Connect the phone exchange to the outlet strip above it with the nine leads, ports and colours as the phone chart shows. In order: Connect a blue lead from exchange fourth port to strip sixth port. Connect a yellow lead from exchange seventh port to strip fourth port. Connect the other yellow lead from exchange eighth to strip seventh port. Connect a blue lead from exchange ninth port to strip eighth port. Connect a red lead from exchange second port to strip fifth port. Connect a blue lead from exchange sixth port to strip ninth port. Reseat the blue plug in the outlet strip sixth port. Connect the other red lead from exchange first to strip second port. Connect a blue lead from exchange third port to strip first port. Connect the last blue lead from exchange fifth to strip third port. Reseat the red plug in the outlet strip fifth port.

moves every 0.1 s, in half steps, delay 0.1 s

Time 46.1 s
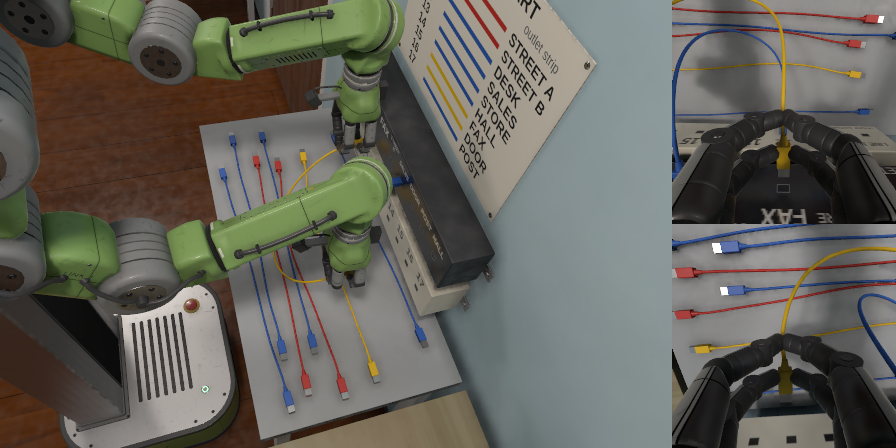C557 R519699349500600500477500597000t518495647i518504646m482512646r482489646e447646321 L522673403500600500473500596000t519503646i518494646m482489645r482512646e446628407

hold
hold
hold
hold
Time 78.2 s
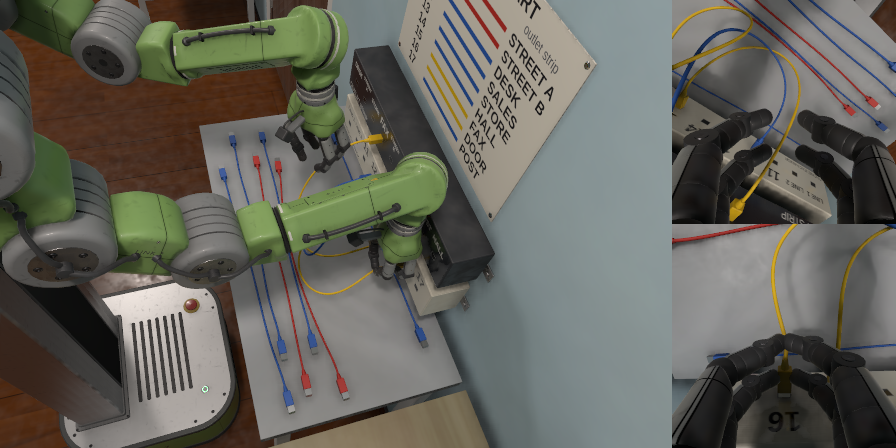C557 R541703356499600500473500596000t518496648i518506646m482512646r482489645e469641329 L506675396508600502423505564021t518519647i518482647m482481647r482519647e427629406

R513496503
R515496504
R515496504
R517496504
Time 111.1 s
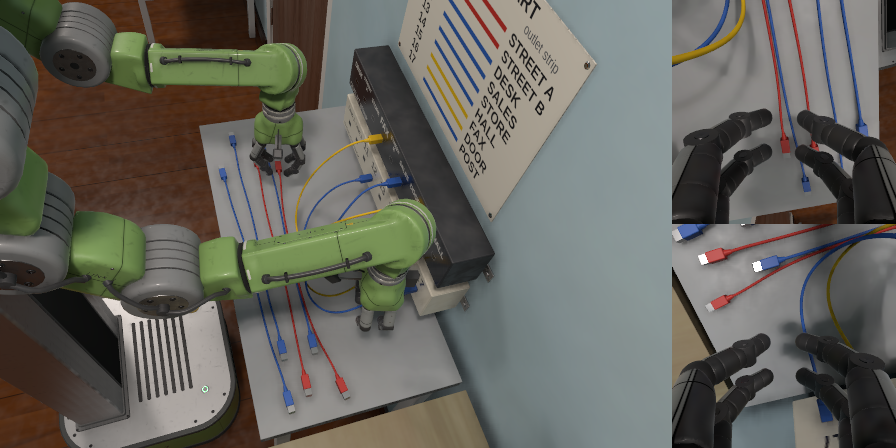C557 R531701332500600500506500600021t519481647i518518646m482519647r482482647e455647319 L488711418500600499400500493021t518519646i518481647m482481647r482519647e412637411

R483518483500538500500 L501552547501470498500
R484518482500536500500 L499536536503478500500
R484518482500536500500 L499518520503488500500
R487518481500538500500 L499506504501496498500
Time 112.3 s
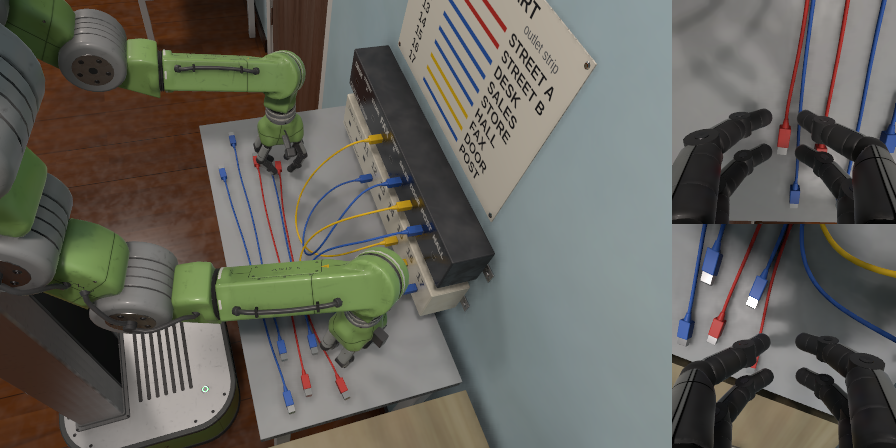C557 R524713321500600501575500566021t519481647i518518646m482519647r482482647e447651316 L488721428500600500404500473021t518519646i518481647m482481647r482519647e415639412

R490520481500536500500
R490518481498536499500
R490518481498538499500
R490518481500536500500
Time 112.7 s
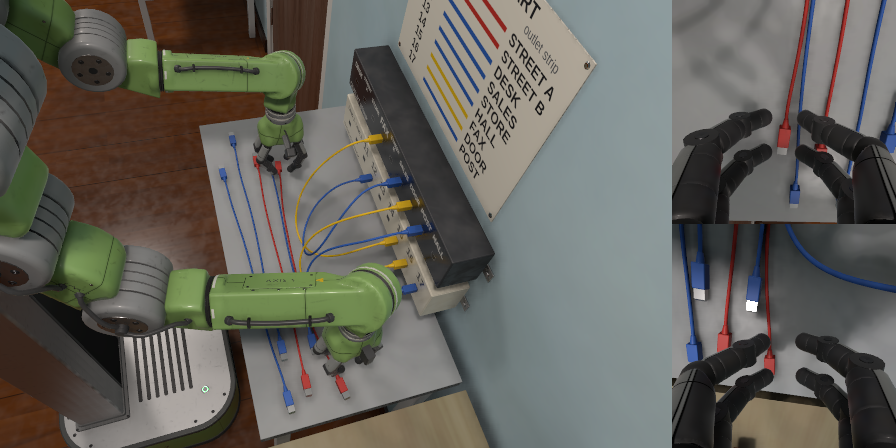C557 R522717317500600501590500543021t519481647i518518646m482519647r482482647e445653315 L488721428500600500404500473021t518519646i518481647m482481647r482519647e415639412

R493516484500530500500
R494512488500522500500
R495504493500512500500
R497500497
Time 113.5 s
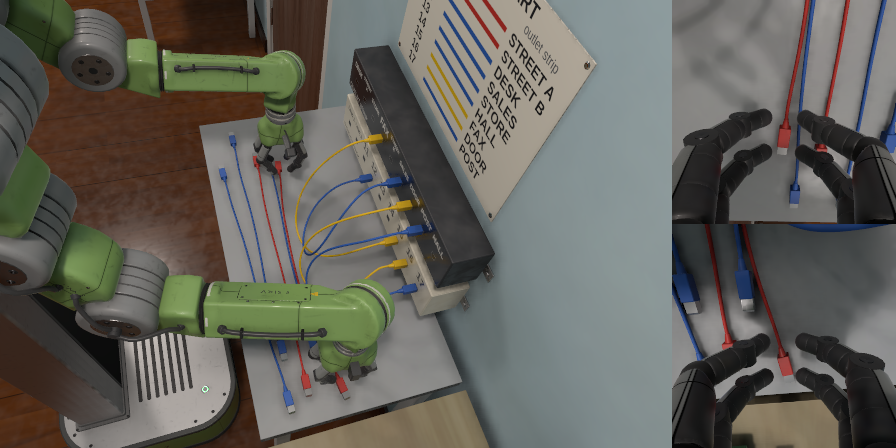C557 R521721313500600501598500521021t519481647i518518646m482519647r482482647e444653315 L488721428500600500404500473021t518519646i518481647m482481647r482519647e415639412

R494516498498476499500 L506510474t500499500i500502499m500502499r500499499
R496518499500478500500 L507512472500504500500t500494498i500511496m500511496r500490496
R496522499500486500500 L506512474t500499500i500501500m500501500r500499500
R498522499 L505514475498502499500t500496499i500506498m500506498r500494499
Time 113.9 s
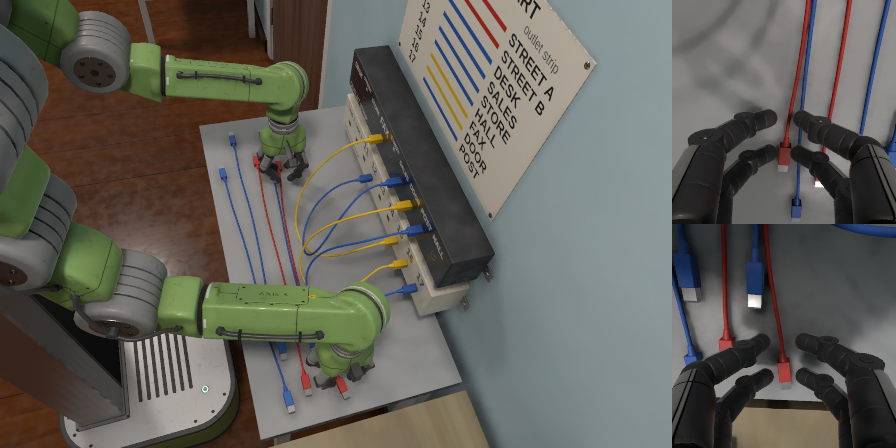C557 R520725313500600500593500536021t519481647i518518646m482519647r482482647e443654315 L490723422500600500403500475009t518513645i518488645m482489645r482512645e416640412

R498518499 L503516484498502499500t500492497i500511495m500512495r500489496
R499512502 L499520494t500501501i500497501m500497501r500503501
R497506500 L498518499
L497514500r500507503
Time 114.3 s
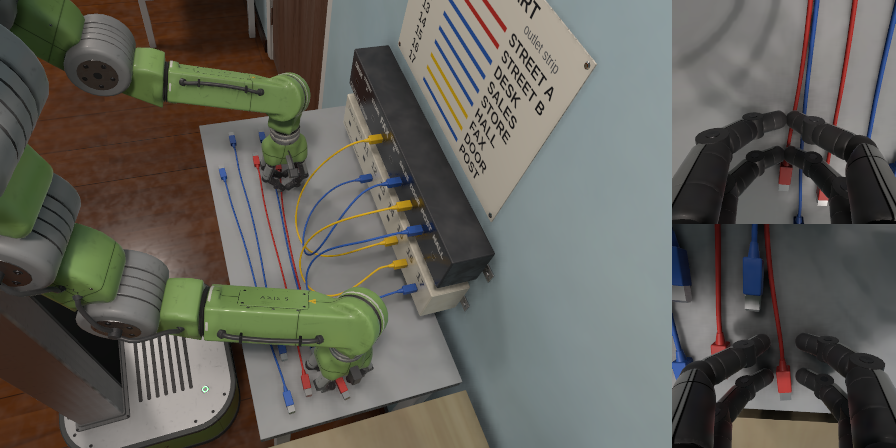C557 R520728313500600500593500537021t519481647i518518646m482518647r482482647e444654315 L490727420500600500403500476002t518510645i518492644m482492644r482509644e417640411

hold
Rr500499500 L500500500
hold
Lt500501500
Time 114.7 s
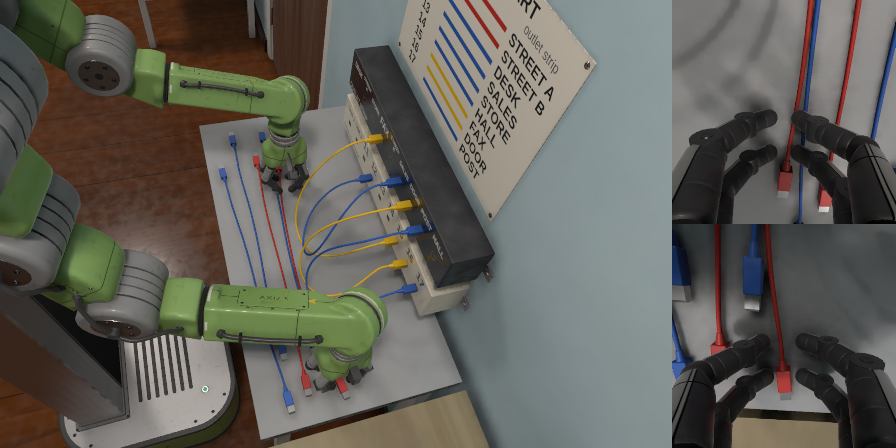C557 R520728313500600500593500537021t519481647i518518646m482518647r482482647e444654315 L490728420500600500403500476011t518513646i518486646m482486646r482514647e418641411

Lt500504500i500497500m500497500r500503500
Lt500509500i500493500m500493500r500508499
Rr500499500 Lt500510500i500494500r500507499
Lr500504500
Lt500505501
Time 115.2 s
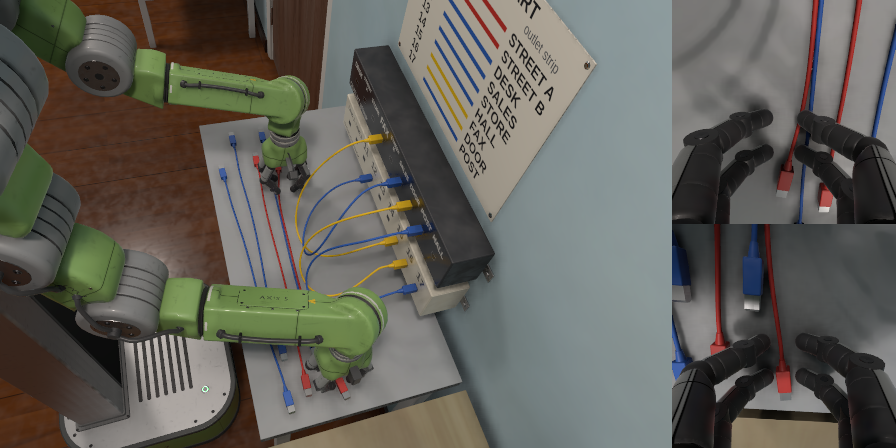C557 R520728313500600500593500537021t519481647i518518646m482518647r482482647e444654315 L491728420500600500403500476023t518520646i518481646m482481646r482519646e418641411

L496500502
L492500504t500501501
Rm500501500 L491500508
L491500511t500496499i500507498m500507498r500493498
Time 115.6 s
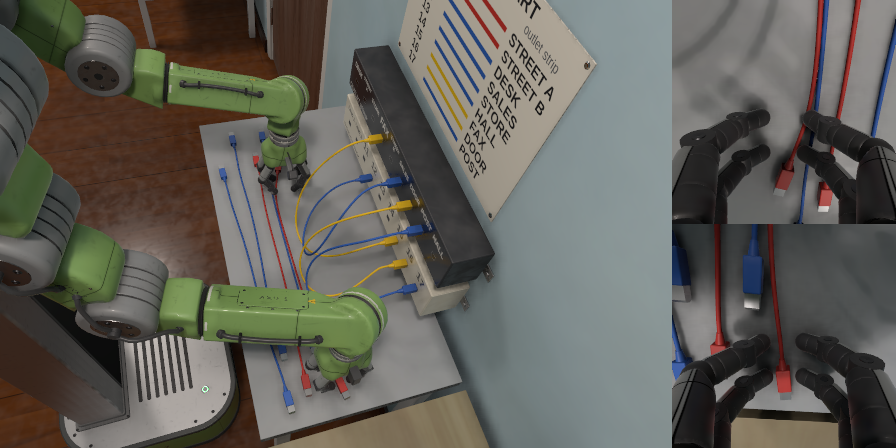C557 R520728313500600500593500537021t519481647i518518646m482518647r482481646e444654315 L490728420500600500403500476028t518524647i518480646m482480646r482521646e417641411

L492500517t500490497i500515495m500515495r500485495
R499500502 L494500521t500498500i500501500m500501500r500499500
L495500522i500494502m500494502r500506502
Rt500501500 L495500519
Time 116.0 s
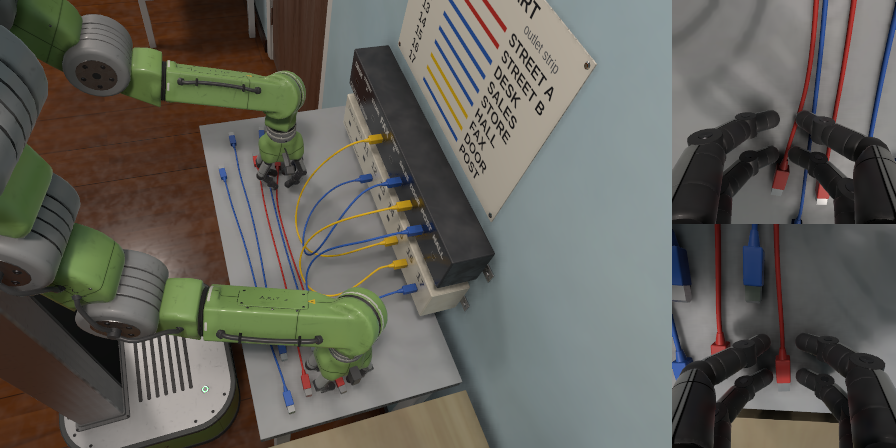C557 R520729313500600500593500537021t519481647i518518646m482519646r482481646e444654315 L489728423500600500403500476012t518517645i518489644m482489643r482511644e416641412

L496500515
Ri500501500 L497502510
Rr500501500 L498502506
hold
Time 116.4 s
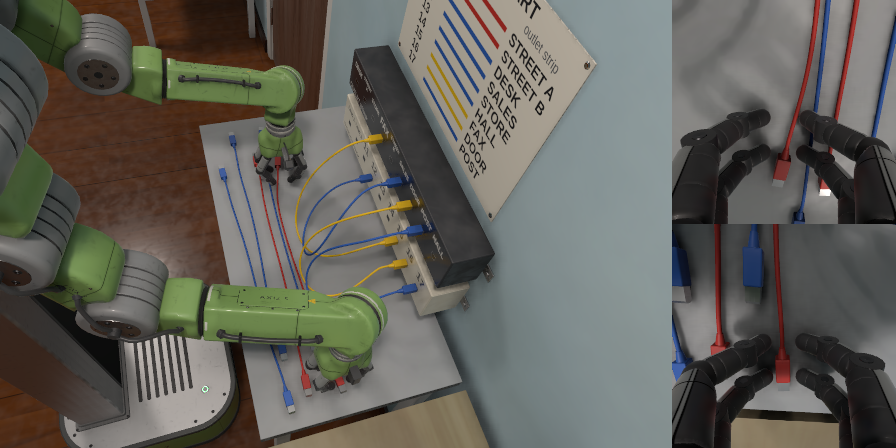C557 R520729313500600500593500537020t519482646i518518646m482519646r482481646e444654315 L488729427500600500403500476025t518521646i518480647m482480646r482520646e416641412

hold
hold
R497500503t500499500 L495502503500502500500
R495500506 L495502506500504500500
R492500509500498500500r500499500 L494502511500506500500
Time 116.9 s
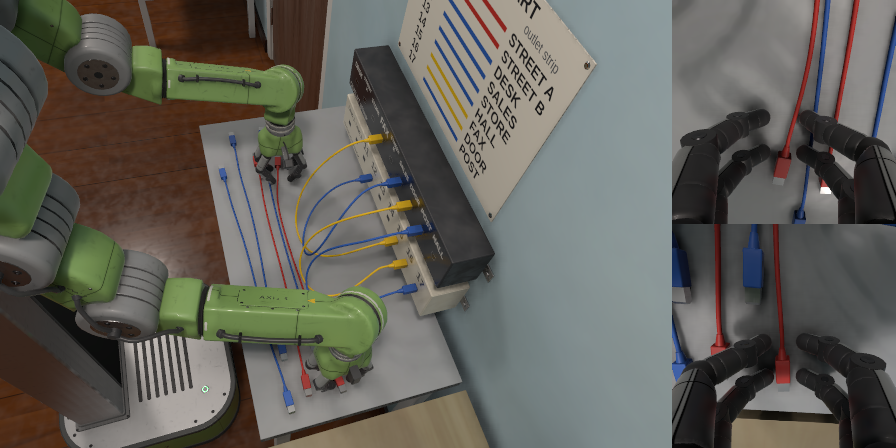C557 R520729314500600500593500537021t519482646i518519646m482519646r482482646e444654315 L488729427500600500403500477025t518521647i518480647m482480646r482520646e416641412

R493500512m500500501 L496502512500506500500
R493500512 L496502512500506500500r500501500
R495500509 L495502509
L496502505500504500500
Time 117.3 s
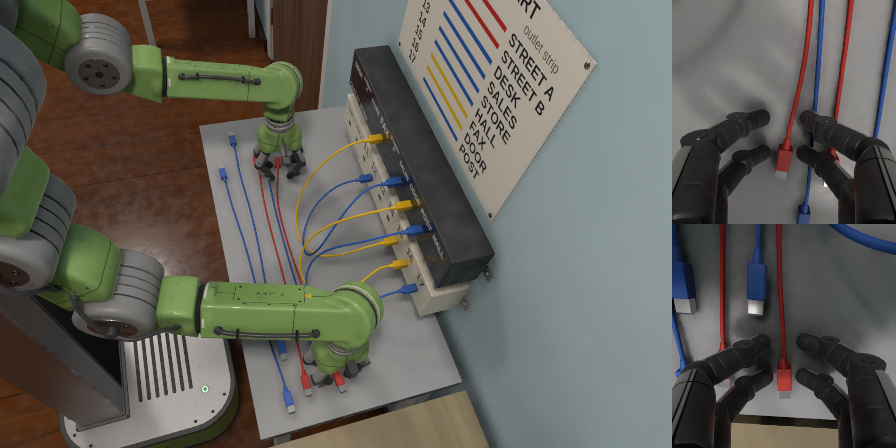C557 R519728316500600500593500538021t519481646i518519646m482518647r482481646e442654315 L487729430500600500402500481025t518521647i518480647m482480646r482520646e416641413

Rm500501500 Li500499500r500502501
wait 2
Rt500505500i500496500m500495500r500504500 Lt500495500i500505500m500504500r500496500
R499500502 Li500505500
Ri500496500r500504500 Lt500495500m500505500r500495500
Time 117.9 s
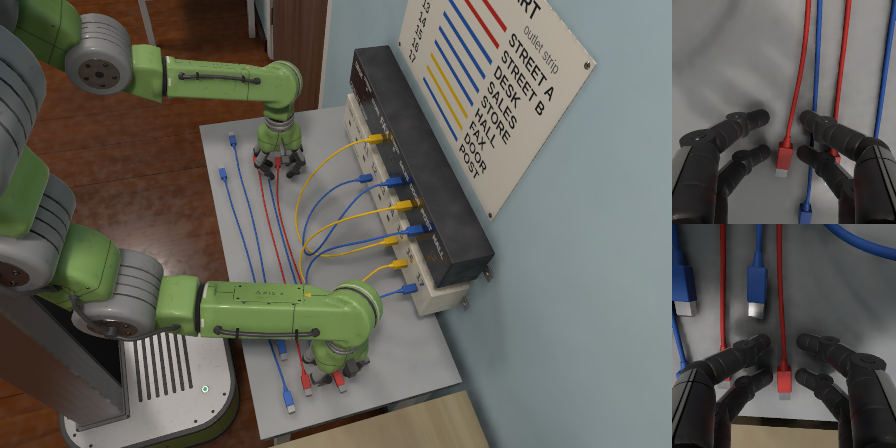C557 R519729316500600500593500538018t519483646i518518646m482517647r482483646e442654315 L487729430500600500402500482021t518519647i518481647m482481647r482520646e416641413

Rt500505500i500496500m500495500r500505500 Lt500495500i500505500m500505500r500495500
Ri500496500m500495500 Lt500495500i500505500m500505500r500496500
Rt500505500i500496500m500499500r500499500 Lt500495500i500505500m500505500r500495500
Rt500505500i500496500m500501500r500499500 Lt500495500i500505500m500505500r500495500
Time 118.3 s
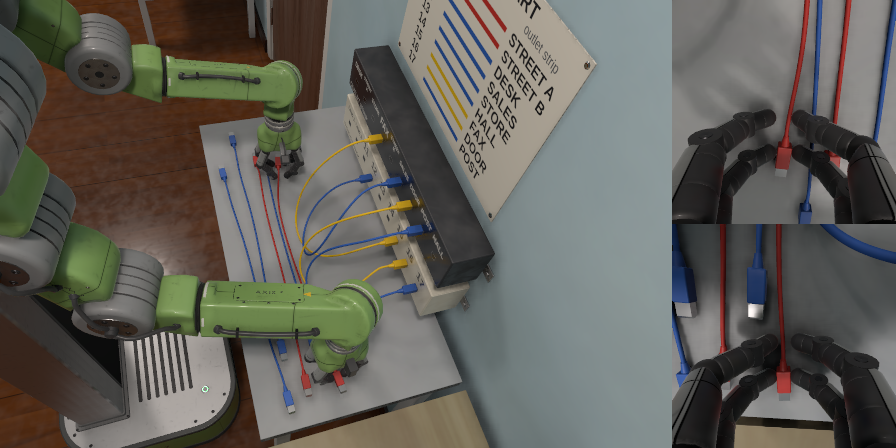C557 R519728316500600500593500538009t519488646i518514646m482513647r482485647e442654315 L487729430500600500402500482011t518513647i518486647m482486647r482515646e416641413

Rt500505500i500496500 Lt500495500i500505500m500499500r500501500
Rt500505500i500496500 Lt500495500i500505500m500499500r500501500
Rt500505500i500495500 Lt500495500i500505500
Rt500505500 Lt500494500i500506500
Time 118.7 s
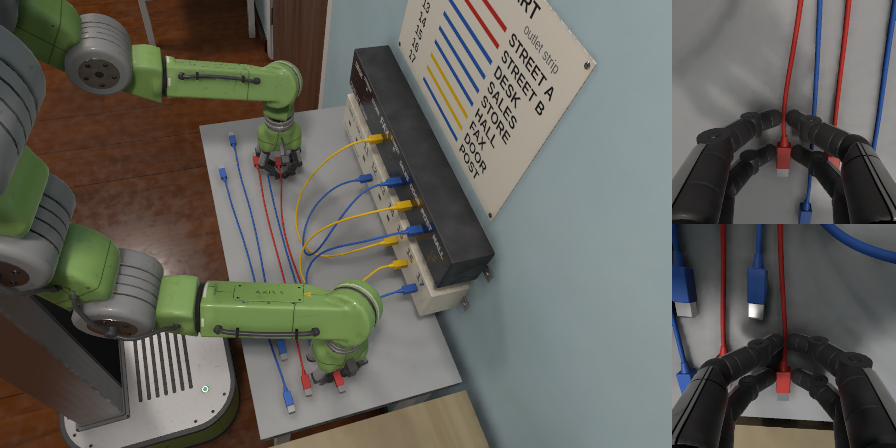C557 R519728316500600500593500538001t519493647i518510647m482514647r482485647e442654315 L487728430500600500402500482001t518508647i518491647m482486647r482515647e416641413

Rt500506500i500494500
Rt500503499i500495499 Lt500496499i500503499m500501500r500499500
Rt500515492i500479490m500481492r500519492 Lt500484492i500521489m500520492r500481492
Rt500527483i500463476m500465480r500535481 Lt500473483i500537475m500536479r500465480
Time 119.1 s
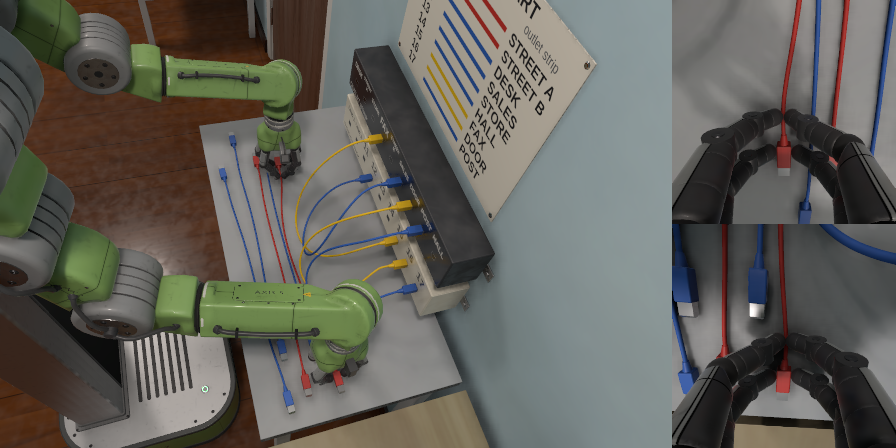C557 R519728316500600500593500538000t519494649i518510648m482514647r482484647e442654315 L487728430501600500402500482000t518507649i518491648m482486647r482515647e416641413

Rt500535475i500453463m500456468r500544469 L498504499t500465475i500547463m500544468r500456469
Ri500456465
Rr500542470 Lt500468477i500542466m500542469
Rm500457469
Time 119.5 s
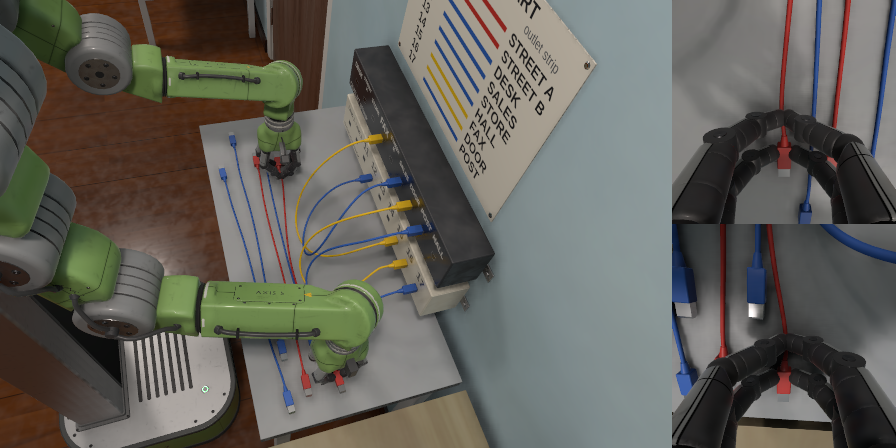C557 R519729316500600500593500538000t519498646i518506646m482511646r482488645e442654315 L487729430500600500402500482000t519504647i518495646m482489646r482512646e416641413

hold
hold
R498500499
R498492499 L498494499
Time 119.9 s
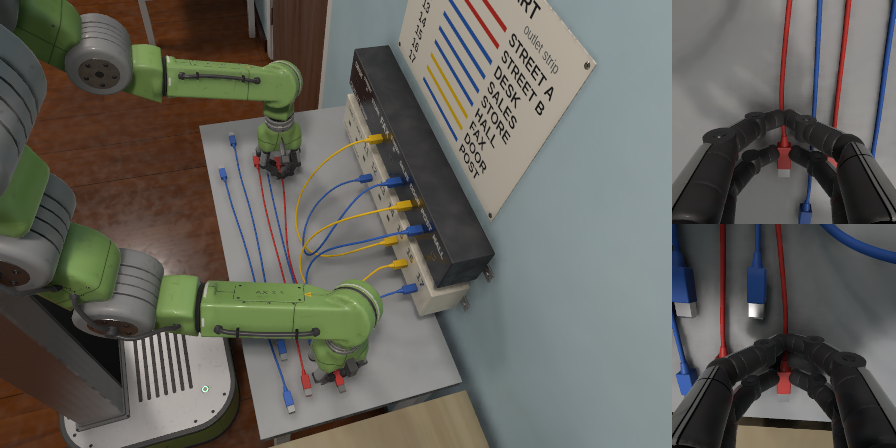C557 R519729316500600500593500538000t519498646i518507646m482511646r482488646e442654315 L487729430500600500402500482000t519504647i518495646m482489646r482512646e416641413

R497478500 L497480497
R493458505500496500500 L498460493500502500500
R483438512500490500500 L494446485500506500500
R475426518500482500500 L489444478500514500500
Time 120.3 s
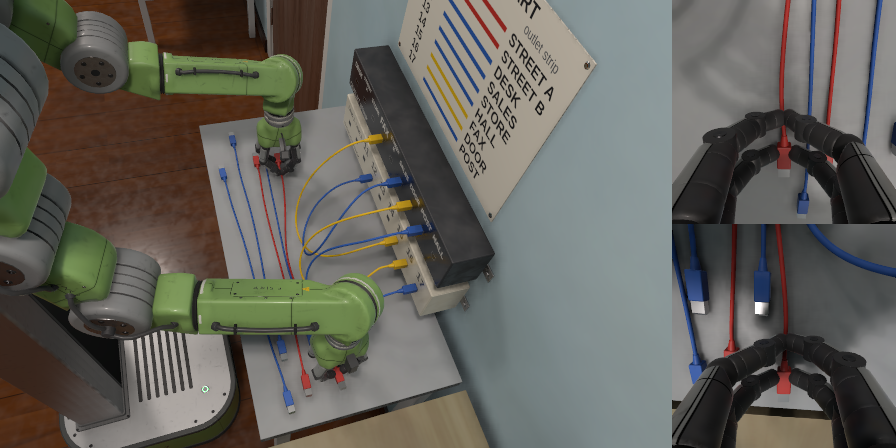C557 R518723317500600500592500540000t519498646i518507646m482511646r482488646e441654315 L487723429500600500401500483000t519504647i518495646m482489646r482512646e415640412

R466426526500472500500 L486454473500522500500
R465430531500466500500 L486466473499528502500
R471434533500464500500 L490474481499530502500
R479434532500462503500 L495478491500532500500
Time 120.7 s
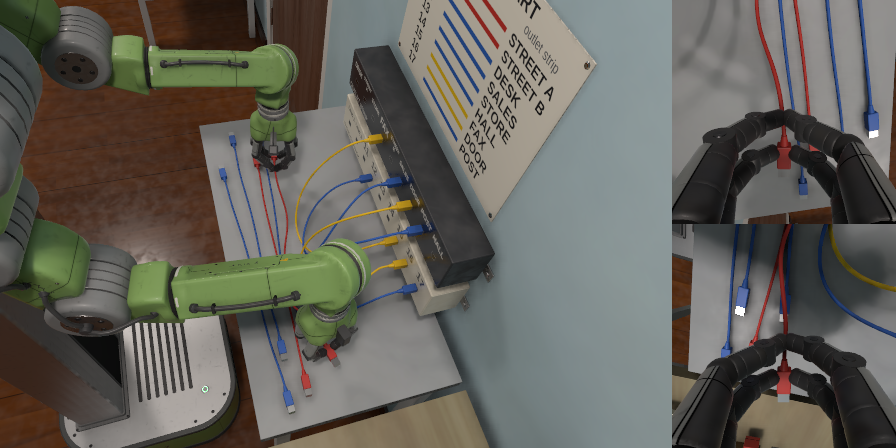C557 R511707322502600500582499557000t519498646i518507646m482511646r482488646e435652315 L485714424500600500400500500000t519504647i518495646m482489646r482512646e410638411

R486434533500462503500 L498480499500534500500
R491432534500462503500 L502480504500534500500
R493432538499464502500 L503478505500534500500
R495434545500464500500 L502478507500536500500e506506502
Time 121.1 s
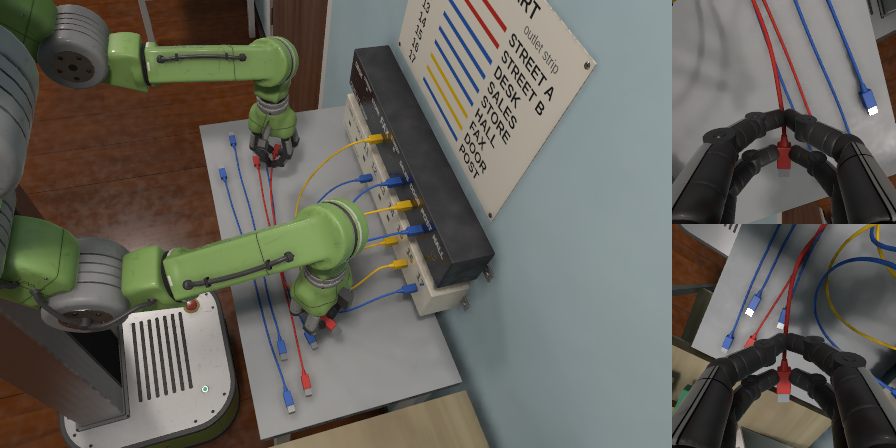C557 R509693329501600500563500577000t519498646i518507647m482511646r482488646e434649315 L485710424501600500403501524000t519505647i518495646m482489646r482512646e409637411

R495436550502464501500 L502480507500536500500
R499440556502464501500 L504480508500536500500
R503448559500466500500 L504482508500536503500
R506456562500466500500 L506482512502536501500
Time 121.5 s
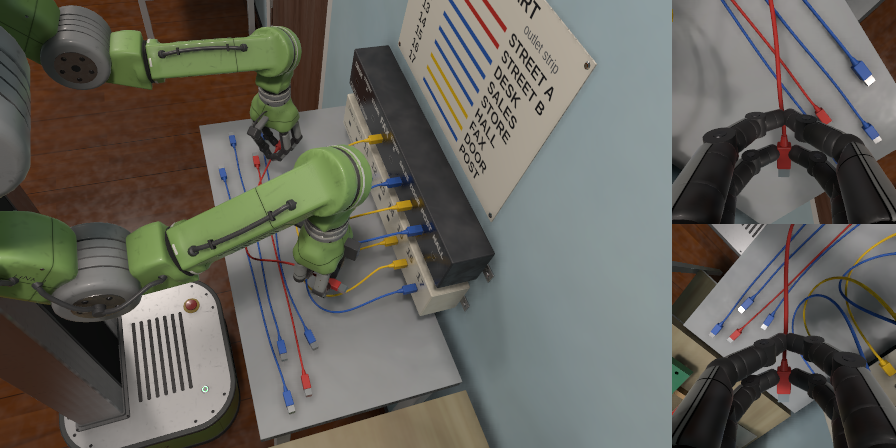C557 R508680340501600500541499591000t519498646i518507647m482511646r482488645e438643317 L486705425500600500413500549000t519505647i518495646m482489646r482512646e410637411

R509464569502466501500 L507486513500536500500
R514474575502468501500 L508490512500536500500
R516482582500468500500 L511490512500536500500
R516488588500466500500 L514488514500536500500
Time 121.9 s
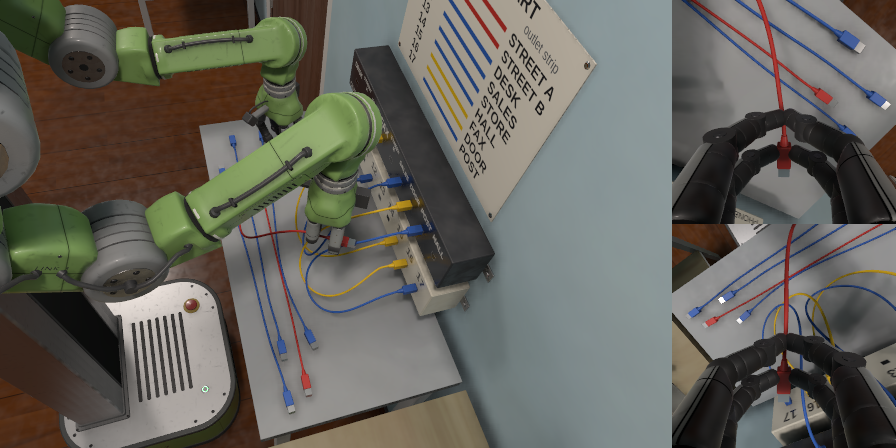C557 R511674355500600500518500598000t519498646i518507647m482511646r482488645e445637321 L488703428500600500429500570000t519505647i518495646m482489646r482512646e412637411

R518492589503466500500 L516488513500536500500
R519496590503466500500 L517488511500534500500
R522500587501466498500 L517490508500532500500
R526502583501468498500 L518492507500530500500
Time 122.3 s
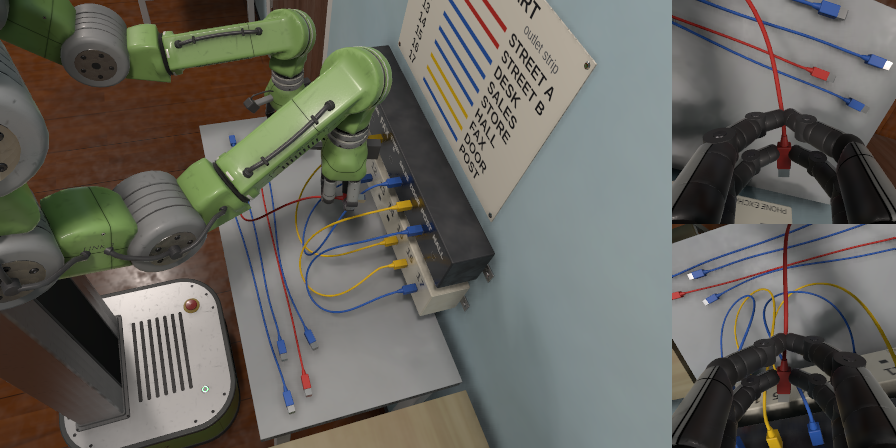C557 R516672377500600499490501599000t519498646i518507647m482511646r482488645e457634334 L492700431499600500452500588000t519505647i518495646m482489646r482512646e417637413

R534502576503472500500 L519494505500528500500
R538500561503478500500 L516496505500524500500
R535500539501486498500 L510498503500518500500
R525500520503494497500 L507498501501512498500
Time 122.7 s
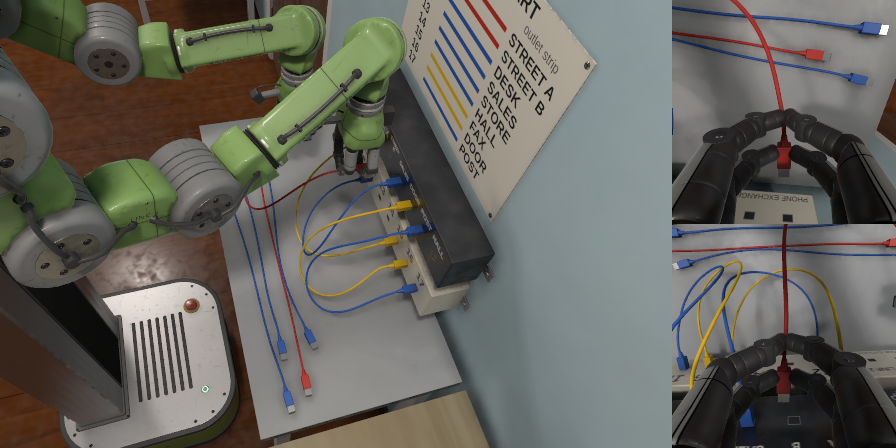C557 R522673390499600499474501597000t519498646i518507647m482511646r482488645e464631342 L495700432499600500467500594000t519505647i518495646m482489646r482512646e420637414

R511500506
R501498498
hold
hold
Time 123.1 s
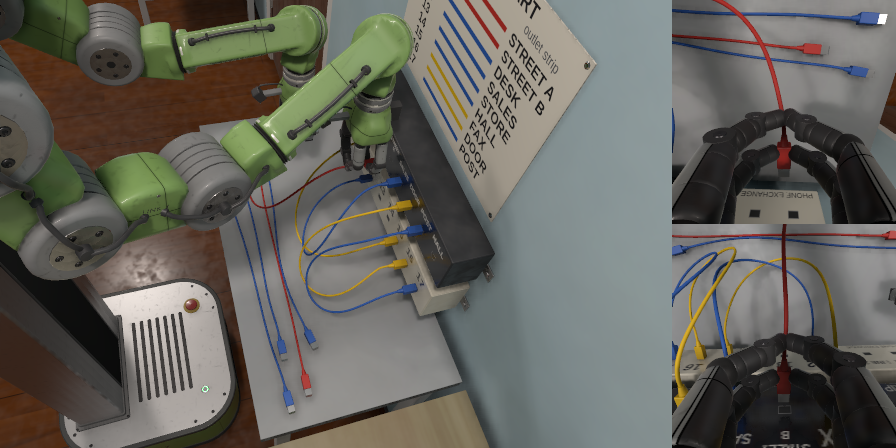C557 R525673392500600500473500596000t519498646i518507647m482511646r482488645e467631344 L496700432500600500470500596000t519505647i518495646m482489646r482512646e421637414

hold
hold
R500500497
R500500497
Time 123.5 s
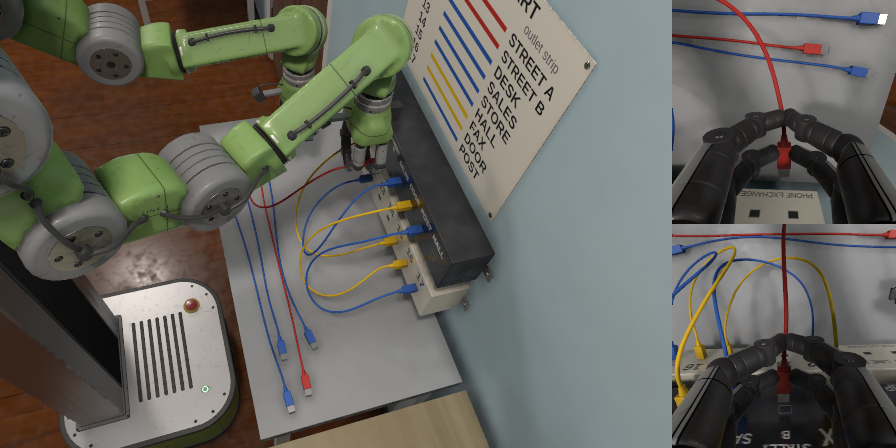C557 R525673391500600500473500596000t519498646i518507647m482511646r482488645e467631344 L496700432500600500470500595000t519505647i518495646m482489646r482512646e421637414

hold
hold
Re497460497
hold
L500498497
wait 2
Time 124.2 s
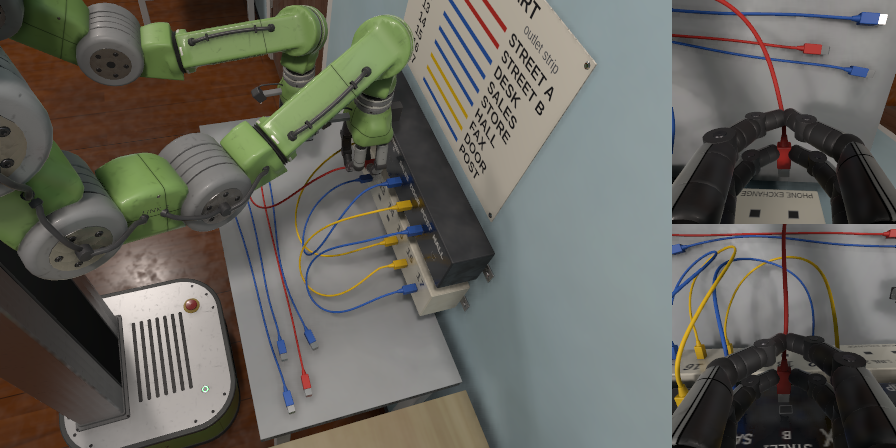C557 R525673391500600500473500596000t519498646i518507647m482511646r482488645e467631344 L496700432500600500470500595000t519505647i518495646m482489646r482512646e421637414

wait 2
R503498500
R506498502
R509500505
R510500503
